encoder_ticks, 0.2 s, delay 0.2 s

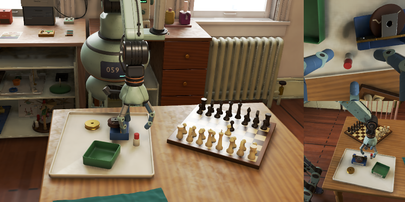R joints -3 50 76 -1 46 -133, 589 35 77, 1 0 -100, -73 68 -1, 76, tips 0 -48 147, 39 23 147, -39 23 147. Torso joints 276. Base. Camera 1693 -67 702, -89 13 -43, 12 99 4
2010,2615,2912,2039,2570,530,76,0,-48,147,39,23,147,-39,23,147,276,0,0,2048

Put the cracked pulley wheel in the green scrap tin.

2050,2543,3097,2047,2460,401,128,0,-73,147,62,36,147,-62,37,146,276,0,0,2048
